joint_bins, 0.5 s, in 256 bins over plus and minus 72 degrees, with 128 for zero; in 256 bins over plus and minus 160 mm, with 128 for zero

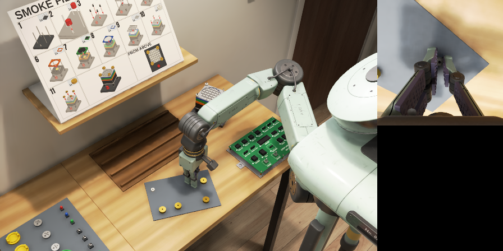R joints 38 104 -82 131 -75 87 -102, 538 173 23, 0 0 -100, 25 -97 0, 8. Torso joints 569. Base. Camera -129 732 1164, 54 -44 -71, -62 -78 1

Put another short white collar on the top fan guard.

137 133 143 124 141 137 124 10 128 128 128 128
